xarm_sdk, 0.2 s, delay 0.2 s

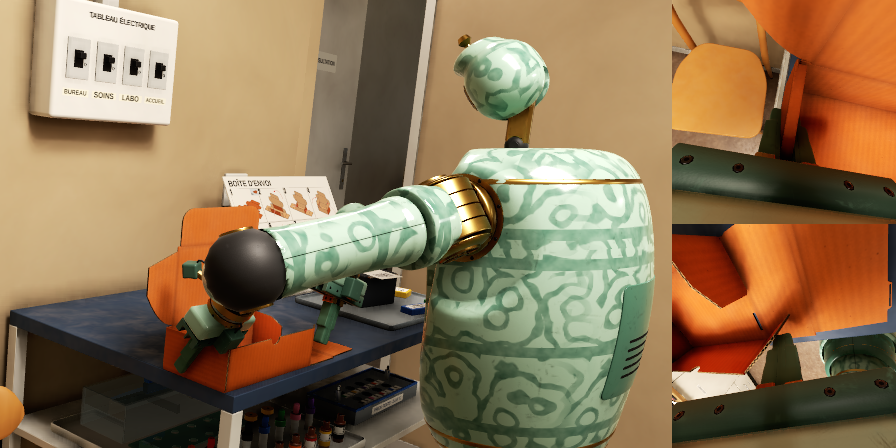R 363 49 922, -1 38 -93, -15 -92 -37, 0. L 445 304 903, 57 -1 -82, -3 -100 -1, 9. Base. Camera -373 1201 1317, 53 -84 -14, -83 -55 12
right.set_servo_cartesian([363.2, 49.5, 921.9, -158.1, 4.0, -7.6])
right.set_gripper_position(0)
left.set_servo_cartesian([445.5, 304.2, 903.4, -179.3, -35.0, -2.4])
left.set_gripper_position(69)
base.move(0.0, 0.0, 0.0)

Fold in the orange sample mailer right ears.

right.set_servo_cartesian([395.3, 101.4, 921.3, -157.8, 1.0, -3.1])
left.set_servo_cartesian([446.4, 304.6, 899.9, -179.3, -36.0, -2.7])
left.set_gripper_position(0)
base.move(-0.1, 0.0, 0.0)
